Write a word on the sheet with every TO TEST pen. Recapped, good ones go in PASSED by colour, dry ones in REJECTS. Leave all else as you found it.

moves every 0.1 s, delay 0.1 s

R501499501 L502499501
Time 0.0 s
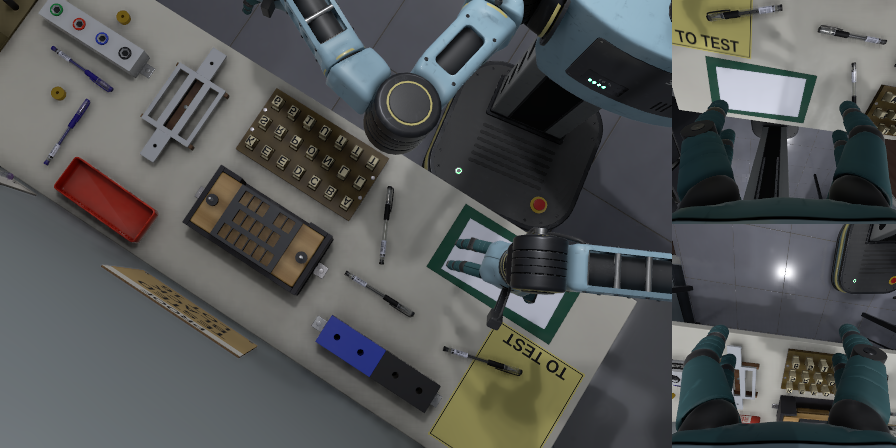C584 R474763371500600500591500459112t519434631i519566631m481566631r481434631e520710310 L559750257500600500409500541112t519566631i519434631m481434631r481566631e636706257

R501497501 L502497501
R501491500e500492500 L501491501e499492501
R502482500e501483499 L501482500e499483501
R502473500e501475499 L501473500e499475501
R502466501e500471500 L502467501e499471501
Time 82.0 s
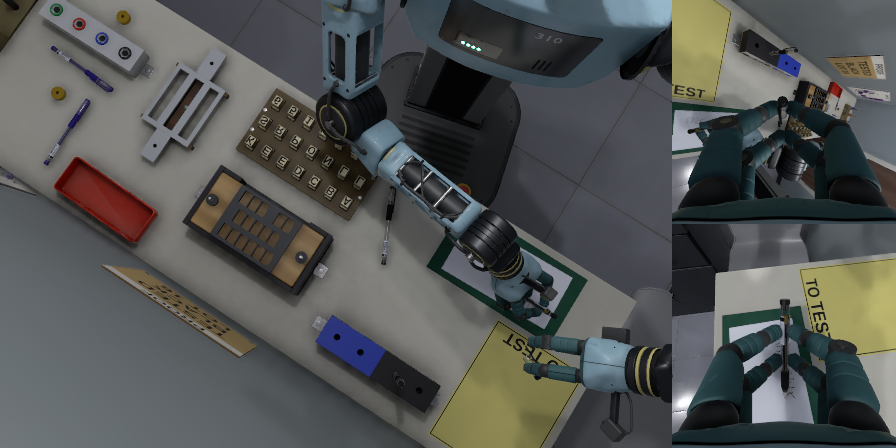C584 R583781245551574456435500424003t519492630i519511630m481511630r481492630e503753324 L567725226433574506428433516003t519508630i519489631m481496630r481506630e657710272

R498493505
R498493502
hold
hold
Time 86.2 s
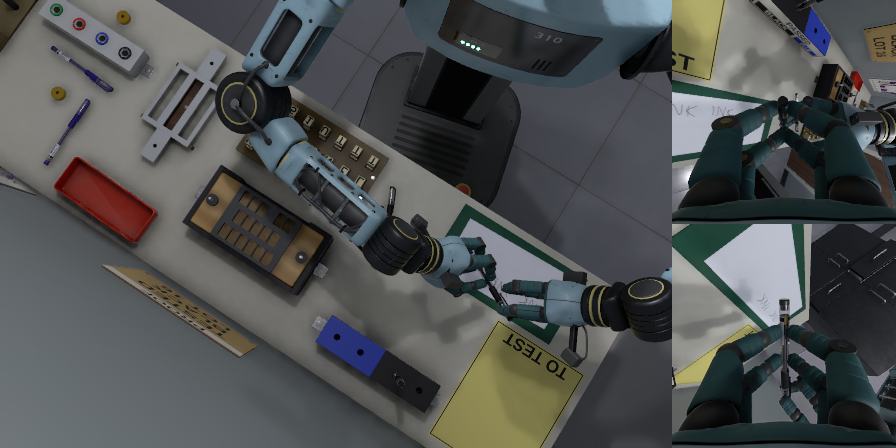C584 R557768258573567485561447559003t518492630i519510630m481510630r481492630e465733322 L566757246433574505428433516003t519508630i519489630m481496630r481506630e668715284

L496506511
hold
L497502505
L499500501
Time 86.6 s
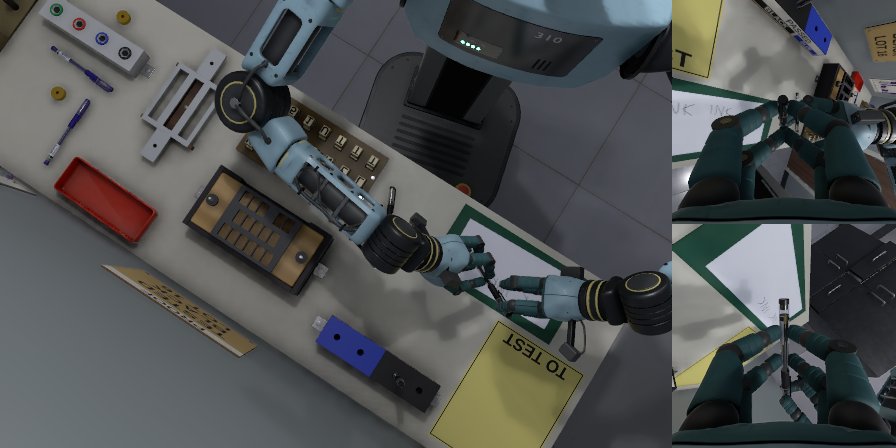C584 R557768258573567486561447559003t518491630i519510630m481511630r481492630e465733323 L566757247433574504428433516003t519508630i519489630m481496630r481506630e668715284

L500498498
L502496496
R500497499 L502496496
hold
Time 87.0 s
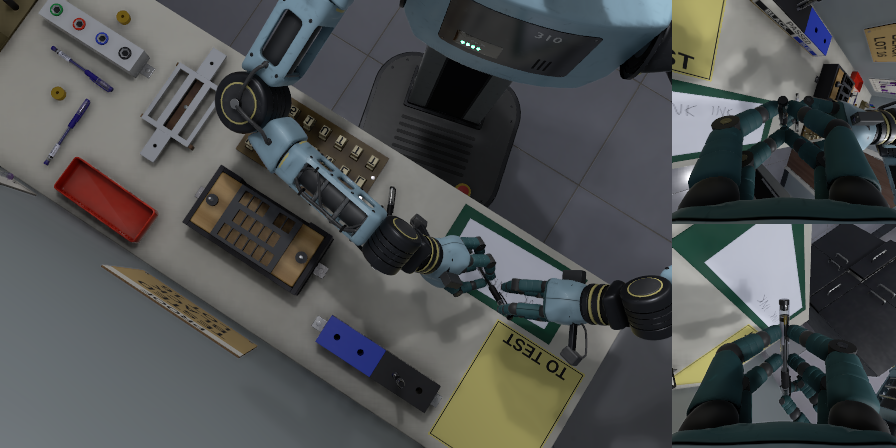C584 R557768258573567485561447559003t518491630i519510630m481510630r481492630e465733323 L566757246433574505428433516003t519509630i519489630m481496630r481506630e668715284

L500498499
hold
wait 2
Rt501521489i500467477m500466476r500533478 Lt500486493i500524487m500521487r500479488
Rt501517492i500471481m500469480r500529482 Lt501500500i500500499m500501500r500501500
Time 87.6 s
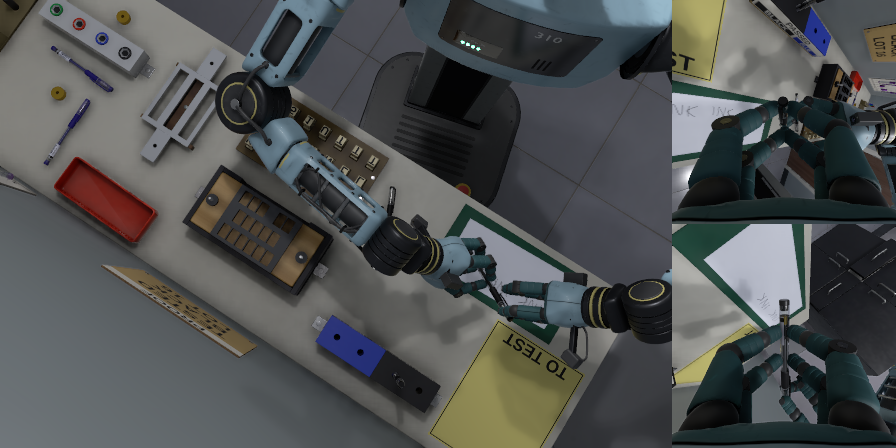C584 R557767257573567485561447559003t518491630i519510630m481510630r481491630e465733322 L566756245433574506428433516003t518509631i519489630m481496630r481506630e668715283

Rt501515493i500474484m500472483r500526485 Lt500502500i500498500m500498500r500502500
Rt500514494i500476486m500475485r500524486 Lt500504500i500496500m500496500r500504500
Rt500513495i500478488m500477487r500522488 Lt500505500i500495500m500491500r500506500
Rt500512495i500479489m500478488r500521488 Lt500505499i500494500m500491500r500506500
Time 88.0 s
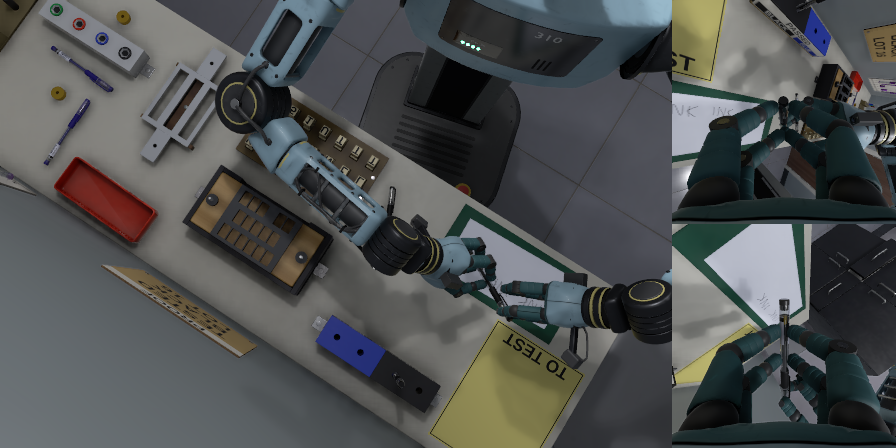C584 R557767257573567485561447559003t519491631i519510630m481510630r481491631e465733322 L567756245433574506428433516009t519512631i519487631m481494630r481509630e668715284

Rt500512495i500480490m500479489r500520489 Lt500503500i500499501r500505501
Rt500511495i500481490 Lt500501500i500501500
R501498502501502500500m500480489r500519490 L500500501499499500500t500501500i500501500m500497500r500503500
R503497504504505499500i500482491m500481490 L499500502497497501500
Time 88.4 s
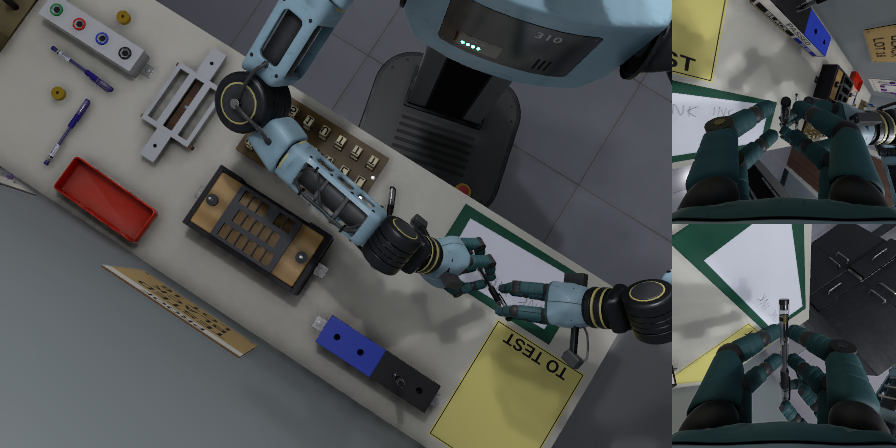C584 R557767257573567485561447559004t519490631i519511630m481510630r481490631e465733323 L567756245433574506428433516017t519516631i519484631m481485631r481515631e668715284

R505494507508509498500 L499500502494494501500i500499500r500502500
R508492509512512497500 L499501503491492502500
R510490509515514497500 L499501503490490502500
R511489508516515497500 L498501504489490502500
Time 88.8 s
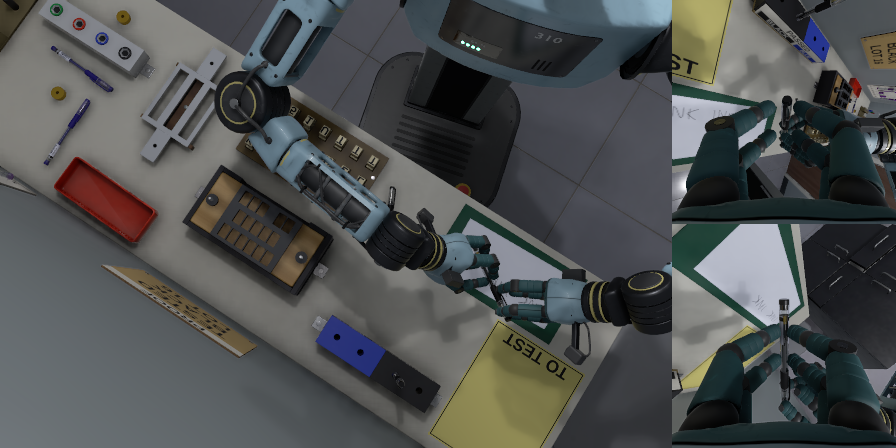C584 R558766259573567484565442549004t519490631i519511630m481510630r481490631e465733323 L567757245432573498427433516018t519517631i519483631m481484631r481517631e670714285

R510490507515514497500i500483491 L498501503490490502500
R509491506512512497500e501497496 L498501503491492502500
R506494504509509498500 L498500503494494502500
R503496503
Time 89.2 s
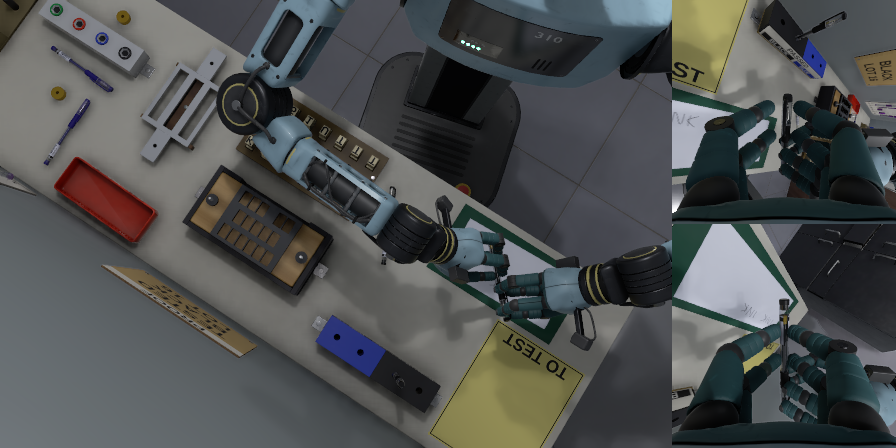C584 R562763261572567483569433527004t519490631i519511630m481510630r481490631e466733322 L566757245431571482427433515018t519517631i519483631m481483631r481517631e672712288

R501498502502502499500
L500500501
Lt500496500i500505500m500504500r500496500
hold
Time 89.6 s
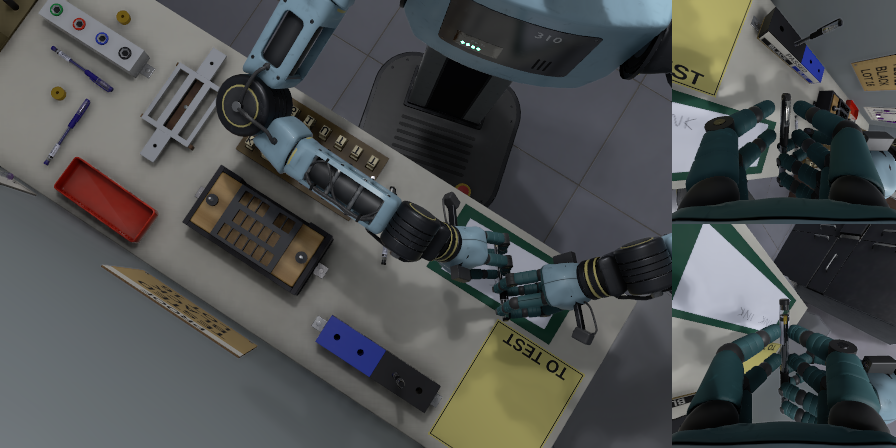C584 R563762261572567483569431521004t519491631i519511630m481510630r481490631e466732321 L566757245431569478428433515018t519517631i519483631m481483631r481517631e673712289

Lr500495500
Lt500496500i500505500m500504500r500495500
Lt500496500i500505500m500504500r500495500
Lt500501500i500505500r500501500
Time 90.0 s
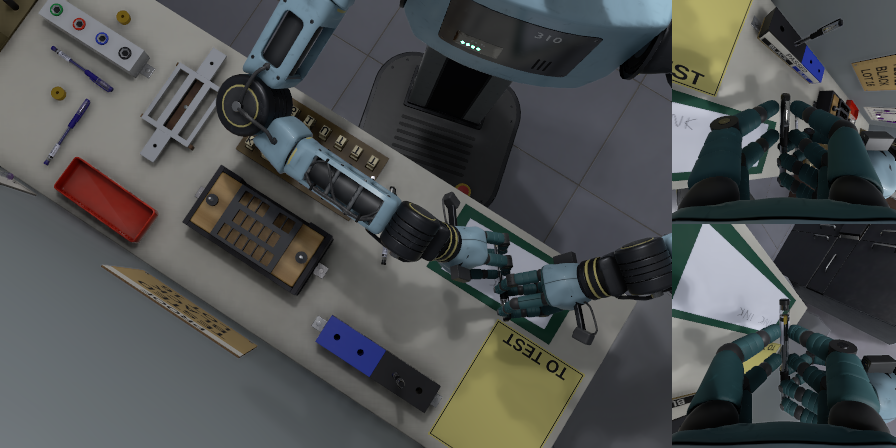C584 R563762261573567483569431521004t519491631i519511630m481510630r481490631e466732321 L566757245431569478428433515009t519513631i519488631m481487631r481513631e673712289

Lt500498499i500504498m500503499r500496498
Ri500483492m500482491 Lt500493497i500510495m500510496r500488495
Lt500487495i500516492m500516492r500480491
Lt500487494i500517491m500517491r500480490
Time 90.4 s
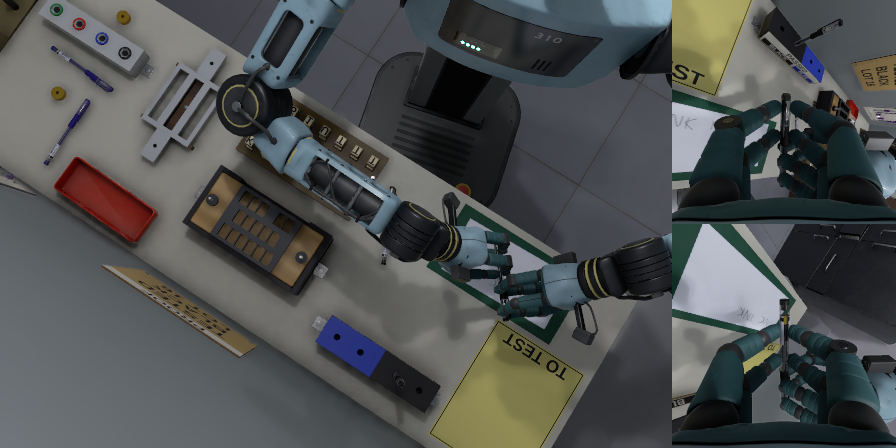C584 R563762261573567483569431521004t519491631i519511630m481510630r481490631e466732321 L566757245431569478428433515006t519513631i519490631m481489631r481512631e673711289

Lt500489495
Li500517491
Lm500517492
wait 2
Rt500505498i500491496m500491496r500510496
Rt500501500i500501500m500499500r500499500
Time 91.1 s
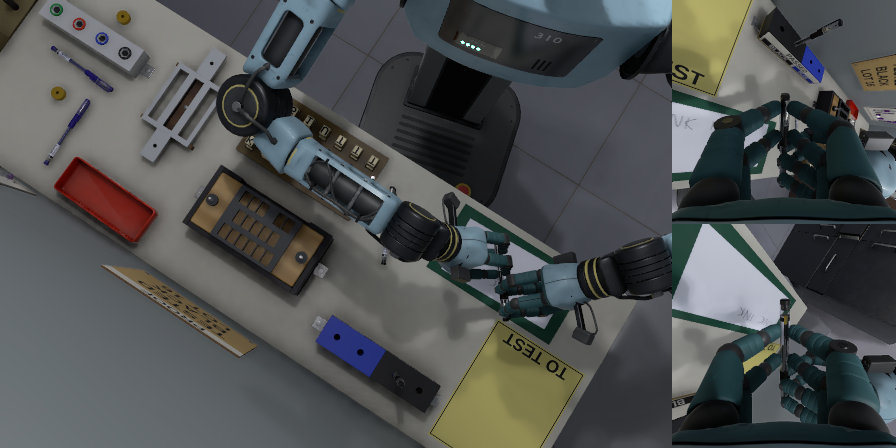C584 R563762261573567483569431521004t519491631i519511630m481511630r481490631e466732321 L566757245431569478428433515003t519510630i519491630m481490630r481511631e673711289

Rt500498500i500502500m500502500r500498500
Rt500496500i500504500m500504500r500496500
Rt500491500i500507500m500507500r500493500
Rt500492500i500507500m500507500
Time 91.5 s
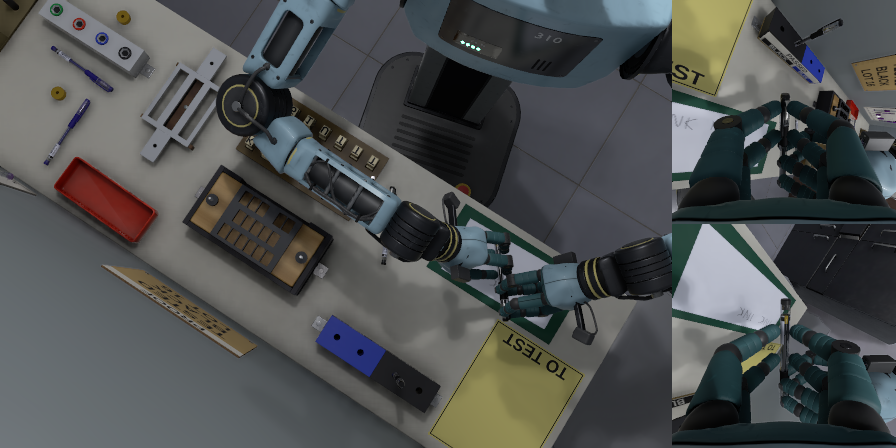C584 R563762261573567483569431521013t519486631i519516630m481515631r481486631e466732321 L566757245431569478428433515003t519510630i519491630m481490630r481511631e673712289

Rt500495500i500503501m500504501
hold
R496496502
R489490504
R479485507500501500500t500499500i500501500m500501500r500499500 L496498498497502500500
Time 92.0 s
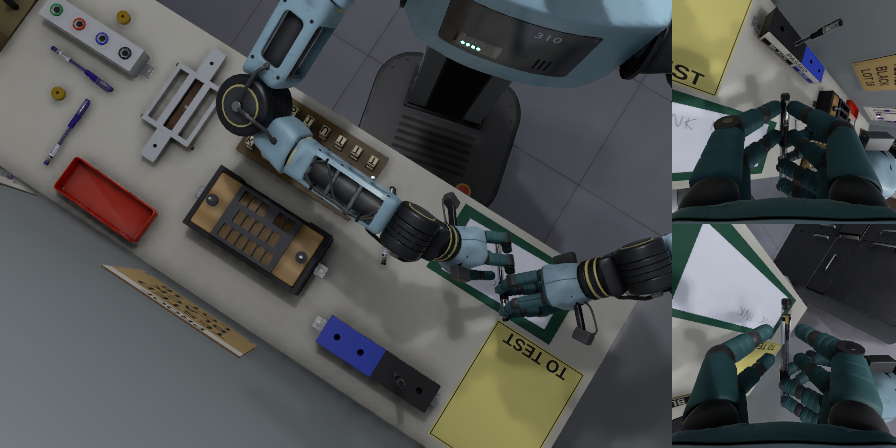C584 R563762261573567483569431521021t519481631i519519631m481519631r481481631e465732321 L566757245431569478428433515003t519510630i519491630m481490630r481511631e673712289

R469484511501501501500 L490497491493506501500
R458489517503502503500 L480494478485513501500
R445496524505503505500 L470492464477520502500e476521477
R435503530507505507500 L461489453469525503500e467524471
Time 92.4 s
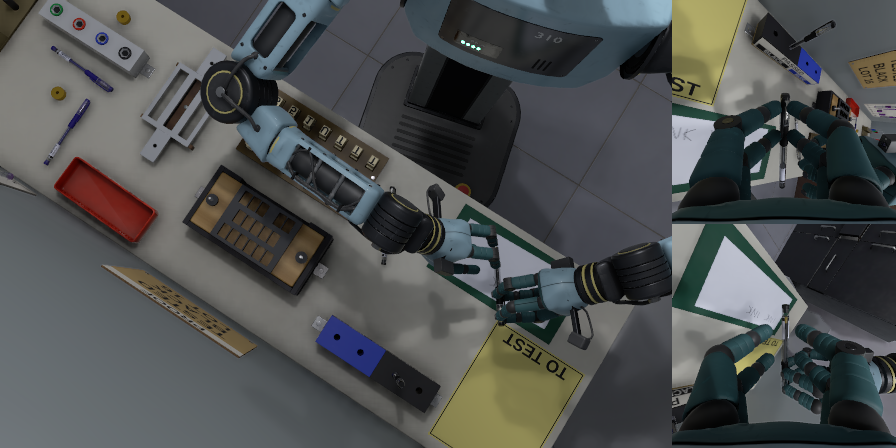C584 R554757264572568482570431520023t519480631i519520631m481519631r481481631e459730326 L563757242429567478429433524003t519510630i519491630m481490630r481511631e671714287

R429506534508506507500 L455488446464527504500
R427507536509506508500 L453487444460527504500
R426507536508506508500 L452486442458526504500
R426507536508506508500 L453487443457524504500
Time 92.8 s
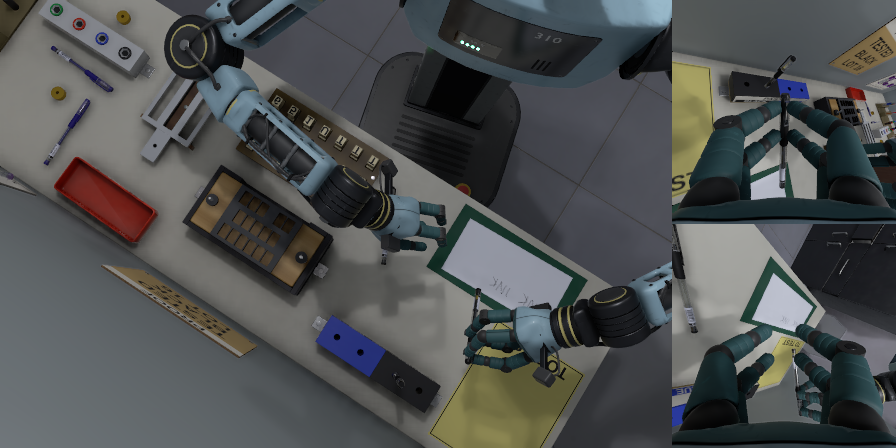C584 R532759275565574483576435510023t519480631i519520631m481520631r481481631e446724342 L549753225420555478446448566003t519510630i519491630m481490630r481511631e659722278

R427508536508506508500 L453487443456522504500
R427508536508506509500 L460493451461518504500
R427508537508507509500 L470502463470512503500
R427507537508507509500 L482511478481507502500
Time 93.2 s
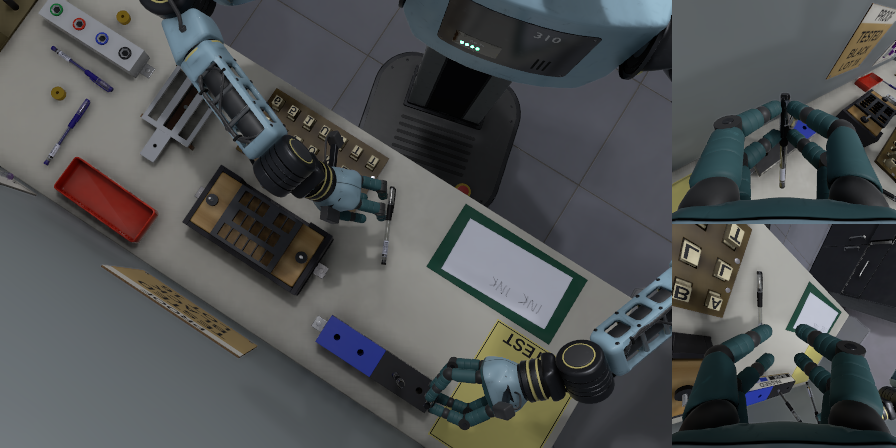C584 R507761286557581485582442498023t519480631i519520631m481520631r481481631e439715361 L533749207411540479470484594003t519510630i519491630m481490630r481511631e639730270

R427507537508507508500 L491518489490503502500
R427507536507507508500 L497518496495501501500
R427507536507507509500
R427507536507508509500
